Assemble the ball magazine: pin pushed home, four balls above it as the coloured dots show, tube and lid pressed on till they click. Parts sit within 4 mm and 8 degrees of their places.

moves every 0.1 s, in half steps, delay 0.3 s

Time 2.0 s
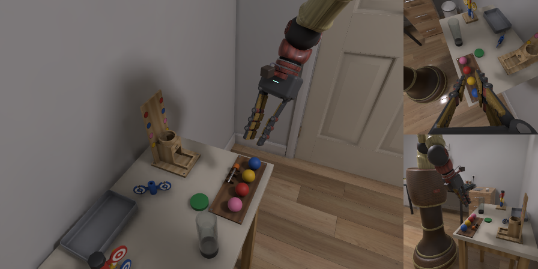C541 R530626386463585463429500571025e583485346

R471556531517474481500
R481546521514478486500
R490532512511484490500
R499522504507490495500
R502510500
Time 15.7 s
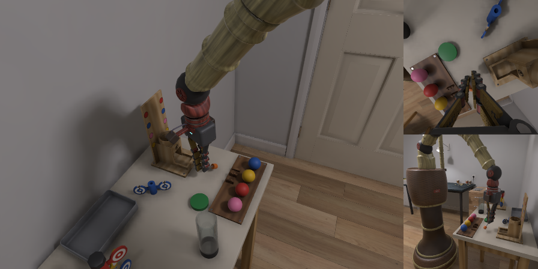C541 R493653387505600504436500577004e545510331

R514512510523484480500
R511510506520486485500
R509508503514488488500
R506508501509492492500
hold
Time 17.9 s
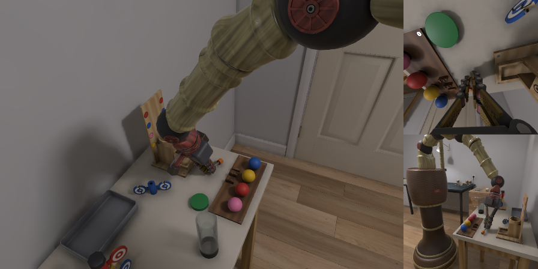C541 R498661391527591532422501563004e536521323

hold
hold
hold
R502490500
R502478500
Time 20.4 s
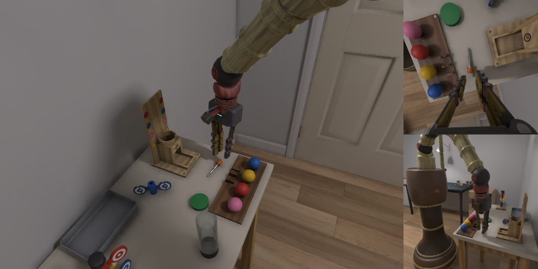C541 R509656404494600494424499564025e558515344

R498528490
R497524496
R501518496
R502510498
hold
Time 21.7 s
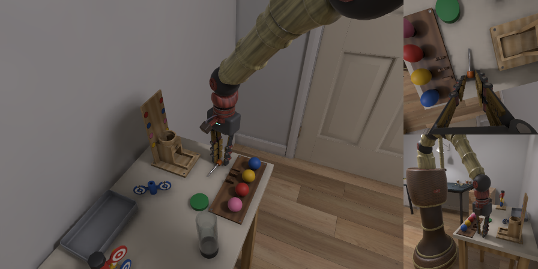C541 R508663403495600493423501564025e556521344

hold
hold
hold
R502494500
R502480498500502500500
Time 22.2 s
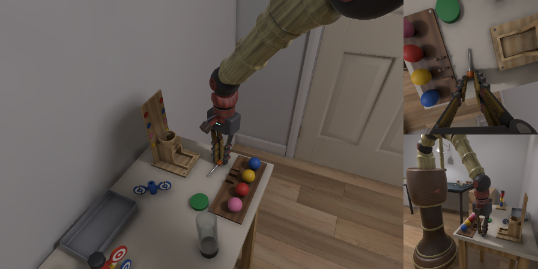C541 R508663403495600493423501564017e556521344

R502464498500504502500
R501460496498514502500
R499468494498526502500
R496478490496534501500
R494480489498538502500
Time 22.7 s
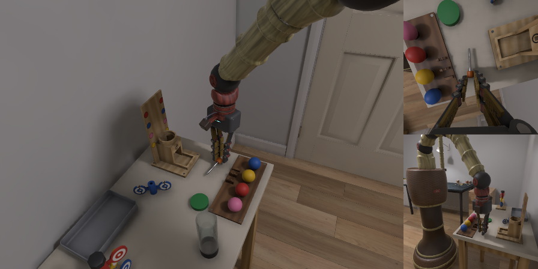C541 R508659403494600494424500565016e556518344

R493482485498540502500
R493482485498540502500
R493482485498538502500
R494484487499538504500
R492486487499540504500
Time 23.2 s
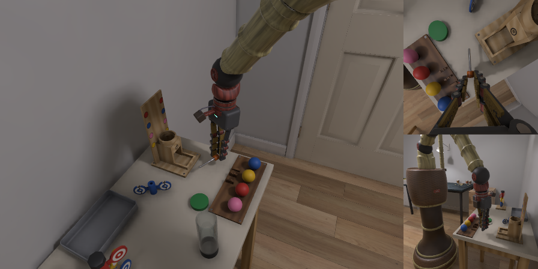C541 R506654400491599494448500586016e557512342

R493486485499540504500
R491486485499540504500
R491488485499540504500
R490488487498540502500
R490488487498538502500
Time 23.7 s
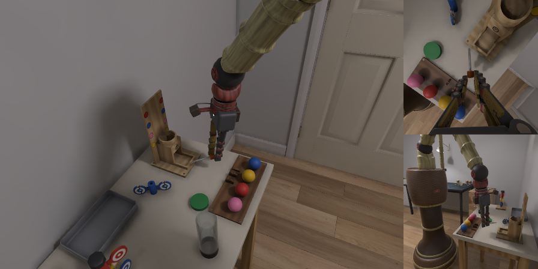C541 R504651397486599497480500598016e556506340

R490488489501538504500
R490488489501540504500
R490490489501540504500
R489492492500538502500
R489494496500532502500
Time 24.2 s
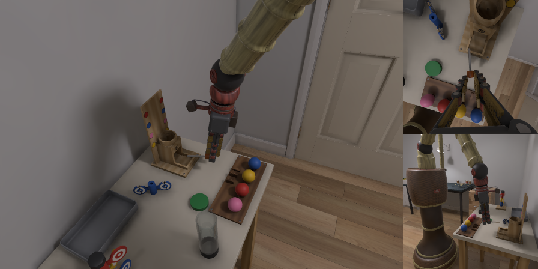C541 R500649394484599502515500599016e555502337

R489494498500526502500
R492494501502520502500
R494494501502514502500
hold
hold
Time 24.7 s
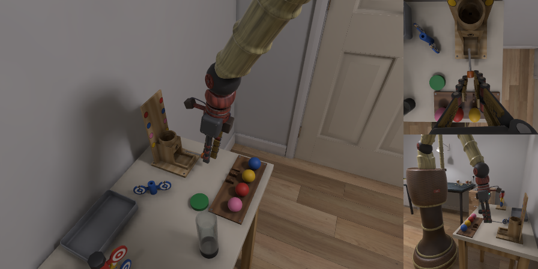C541 R497648393483598507542500591016e553500335

hold
R497496505
R489496508498498500500
R481496509
R479496510
R483496509
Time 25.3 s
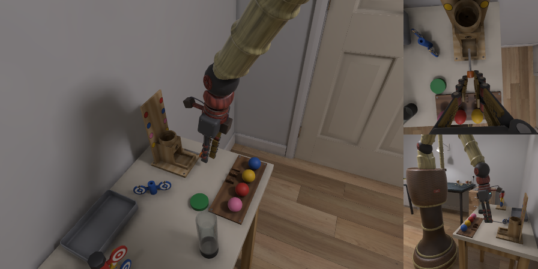C541 R496648393483598509546500589016e552500334

R485494509
R491494506
R494496503
R494496503
R494494503
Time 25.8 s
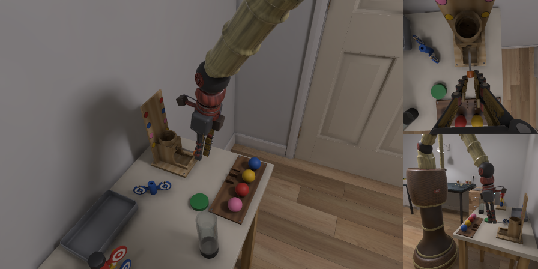C541 R491648396483598508546501589016e551503335

R496494503
hold
hold
R495494505503500504500
R489492508
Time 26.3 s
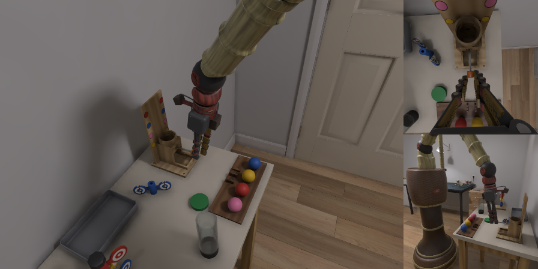C541 R489648396484598508546501589016e550504335

R487492508
R485492509
hold
R493492505
hold
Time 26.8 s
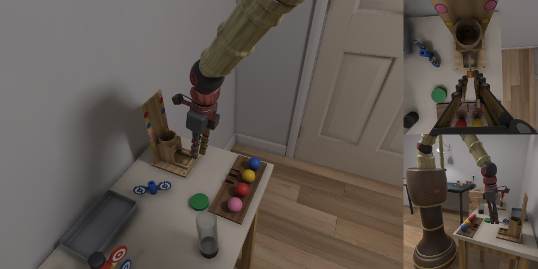C541 R488648397484598508546500589016e549505335

hold
R491490506
R485490509
R476490514
R468490517
R465490520
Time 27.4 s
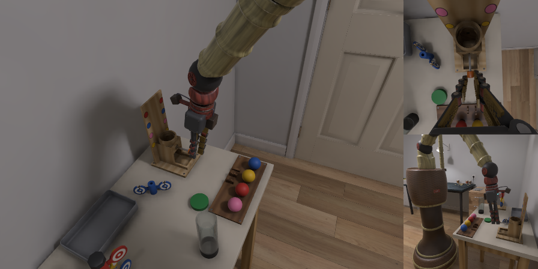C541 R487648398483598508546500589016e549506335

R464490518
R470490515
R476490512
R481490509
R485490509
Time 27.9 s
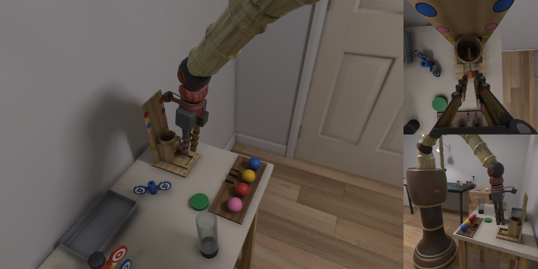C541 R480648401484598508546500589016e546511335

R485490509
R485488509
hold
hold
hold
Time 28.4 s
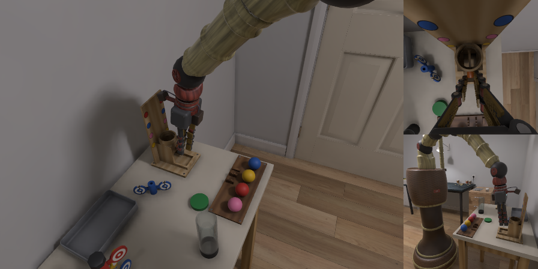C541 R477648403484598508546500589016e545514336

R496492503
R500492500500500502500
hold
R500494500
hold
hold
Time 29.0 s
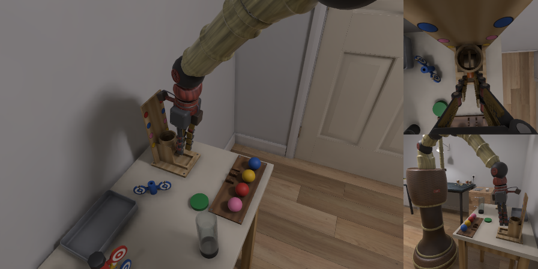C541 R477648403484598508546501589016e545515336

R504496499500500500500
hold
hold
hold
R504496497500500500510
R504496497500500500509
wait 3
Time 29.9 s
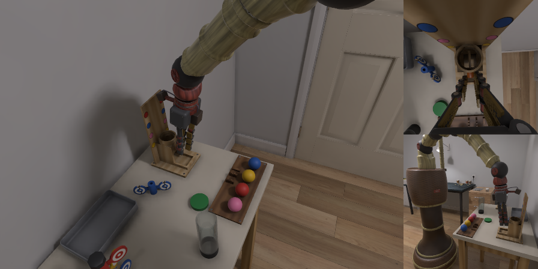C541 R477648403484598508546501589016e545514336

hold
R504494499
R506494499
R508494499500498502500
R508496497
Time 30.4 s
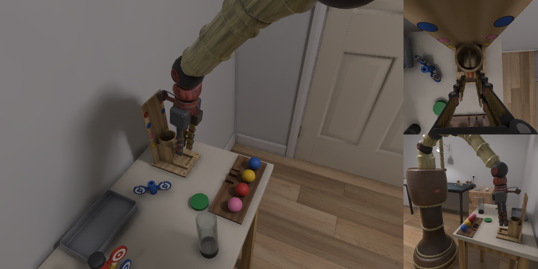C541 R477648402484598508546501589025e545514336

hold
hold
hold
R502496500500500500475
hold
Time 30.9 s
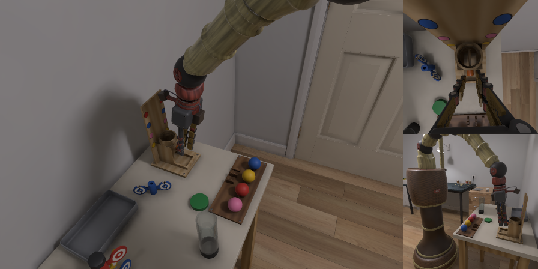C541 R478648402483598508545501589025e546513336

hold
hold
hold
hold
hold
hold
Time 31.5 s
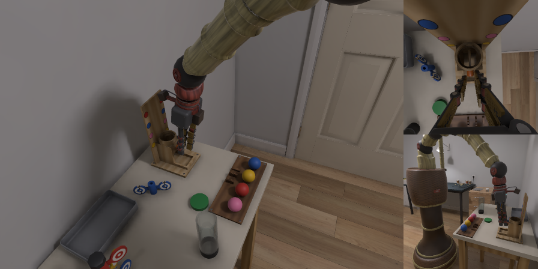C541 R478648402483598508545501589017e546513336

hold
hold
R506496497
R507498495500500500500
R513498492
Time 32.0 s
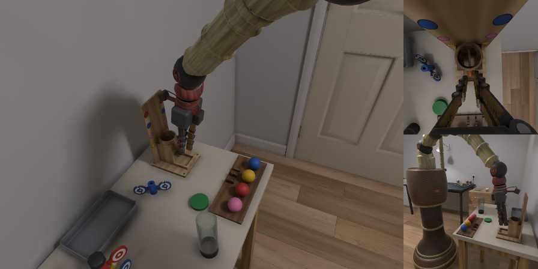C541 R478648402484598508546501589015e546513336

R515498477
R518498475498498498500
hold
R500496498500500500500
hold
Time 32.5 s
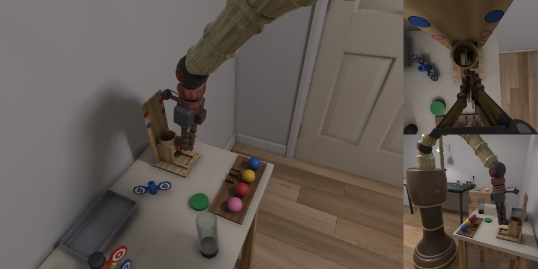C541 R480648404483598509547500588000e546512336

hold
hold
hold
R502498500500500500500
R504496499
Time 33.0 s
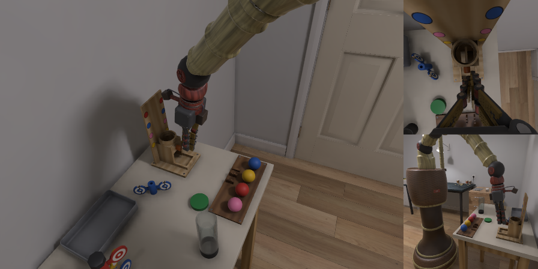C541 R480647403484598510547499588000e546511335

hold
hold
R504496499500500500540
R504496499500500500540
R502496500500500500540
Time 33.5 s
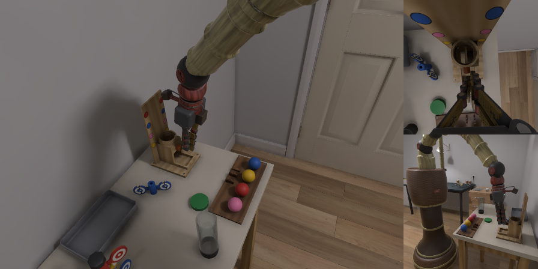C541 R480647403484598510547499588000e546511336

R502496500500500502540
R502496498500500502540
R504496497500500500539
hold
hold
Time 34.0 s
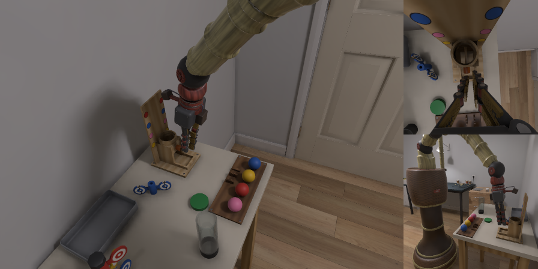C541 R480647403484598510547499588013e546512336

hold
hold
R506492499
R515484493498498502500
R528474485501500504500
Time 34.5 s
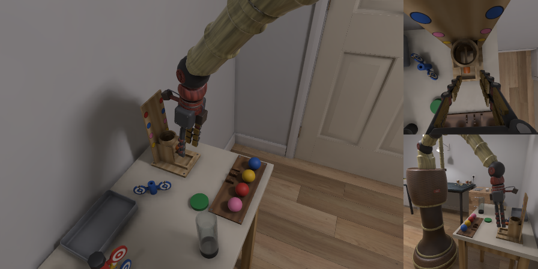C541 R480647403484598510547499588048e546511336

R539472479503510508500
R544474474508520513500
R548480472511524520500
R548482470514526522500
R546486472513526520500
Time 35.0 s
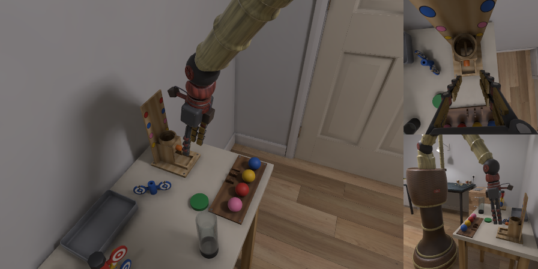C541 R486643400481597512551499586048e549504334

R542488473513524518500
R542492475515520516500
R541492477514520514500
R544496474512520512500
R552502469512524512500
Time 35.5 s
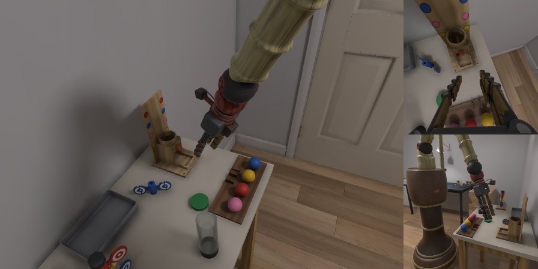C541 R496640393469590529568500573048e557492327

R559502464512528512500
R564504459511532508500
R566502459509536507500e513500457
R566506459504538501500e502494473
R566512461500540500500
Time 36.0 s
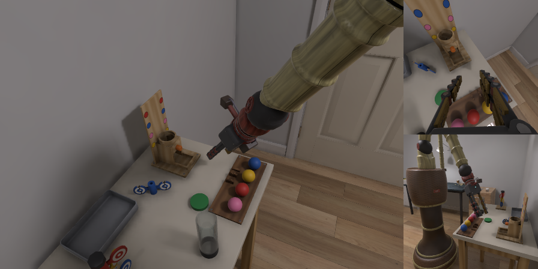C541 R507639387467582547582500557048e572499308

R562514468496538499500
R558522468493536497500
R543520479496532499500
R530522487498526498500
R517520493500518500500
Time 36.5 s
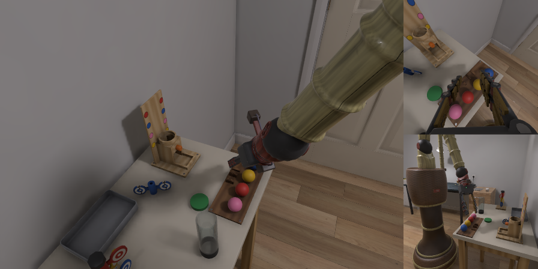C541 R523642377483581556596501528048e574497300

R510514500500510500500
R506506501
hold
hold
hold
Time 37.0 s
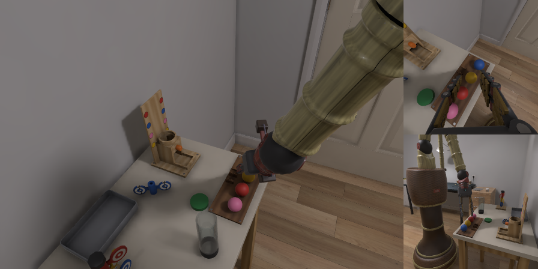C541 R528647376493581558599501511048e569498301

R499518504502502498500
R498538511
R498550514
R499542516
R502532510
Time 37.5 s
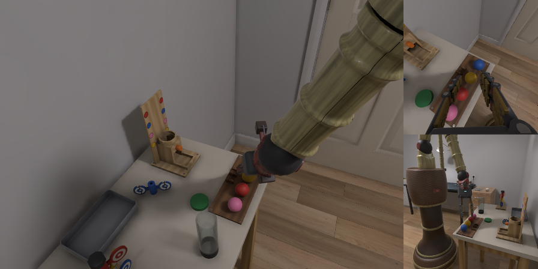C541 R527649376494581558599499511048e568499302

R503520506
R502506502
hold
hold
hold
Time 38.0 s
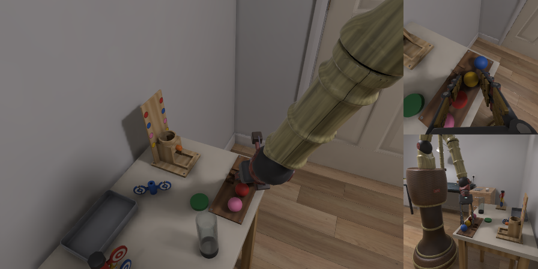C541 R527659379495581558599499510048e566509306

hold
R502496500500500500483
hold
hold
R504498499
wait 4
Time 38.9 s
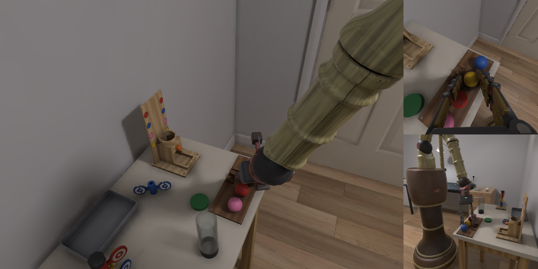C541 R527659379495581558599499511046e566509306

hold
hold
R504486497
R503468495
R497448496500496500500
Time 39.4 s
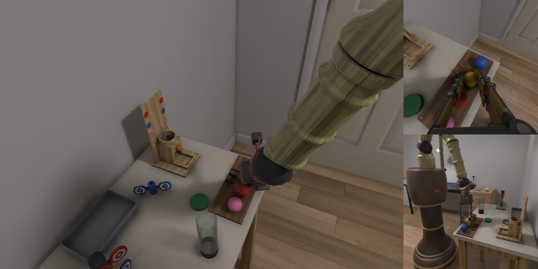C541 R527659379495581558599499511034e566509306

R489434498498488500500
R475432506494478499500
R459436519488470498500
R446446527483466497500
R438452532483464495500
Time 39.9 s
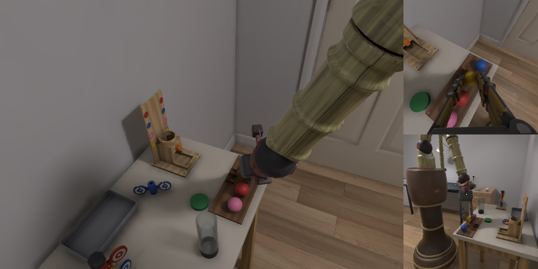C541 R526651378492581558599499514033e568502304

R438460532485464494500
R438464532489464496500
R440468532494466499500
R435470535500464502500
R429470538505462505500
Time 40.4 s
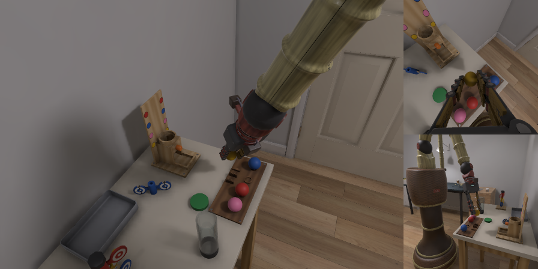C541 R512638385481588544591499542033e563487314

R431474538510462509500
R433476537512464514500
R439480534515466520500
R442482532518468521500
R448486529518470525500
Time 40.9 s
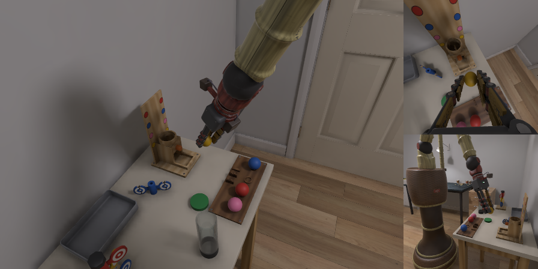C541 R495631394467588536573500568033e558485324

R448488527517472528500
R452494526515474528500
R454496526515474528500
R459502521512474526500
R466506516510476525500e501578528
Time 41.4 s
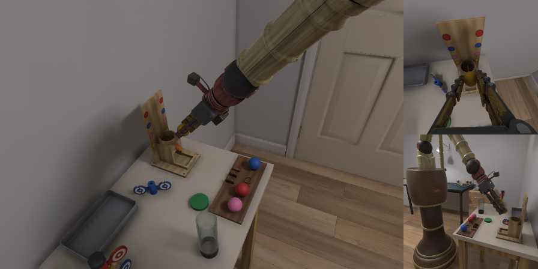C541 R480629402443575534552500585033e568506318

R475510510507482517500
R485514507504490512500
R492510503e493534517
R498508500e490520516
R500502498e490510514
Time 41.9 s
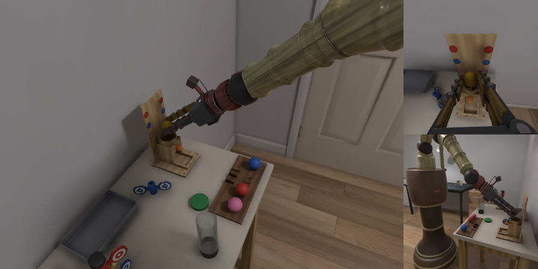C541 R469631407424559526533500594033e571525322

hold
hold
hold
R504496499500500500538
hold
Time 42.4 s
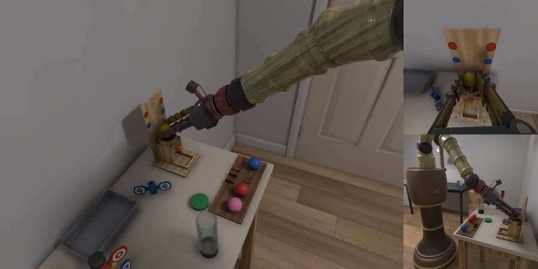C541 R467633408422557525531501595033e570528323

hold
hold
hold
hold
hold
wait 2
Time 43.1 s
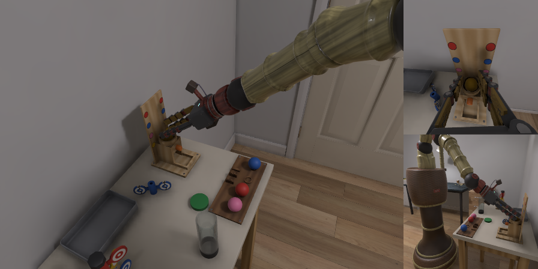C541 R467633408422557525531501595045e570528323

hold
hold
R513488496
R529480489
R546470472500494502500
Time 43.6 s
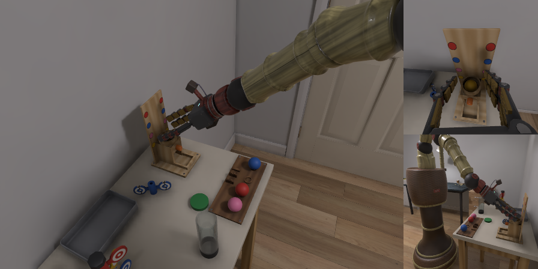C541 R467633408422557525531501595072e570528323

R556468448500486502500
R563464429500478502500
R565466414500474500500
R563472402498472500500
R560476397498472500500
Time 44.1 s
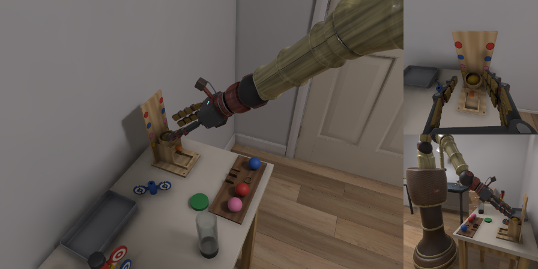C541 R475629403421557523528500596072e575522320

R560478395498472502500
R557478393498472502500
R555482392498470502500
R553484390498470502500
R550488388498470500500
